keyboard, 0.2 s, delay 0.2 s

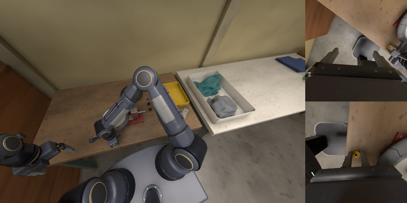R -234 690 187, 1 100 0, -48 0 88, 25. L -418 517 58, 0 100 0, 73 0 68, 110. Base. Camera 1509, 0 80 59, 100 0 0

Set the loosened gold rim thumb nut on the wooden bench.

R> r1 z10
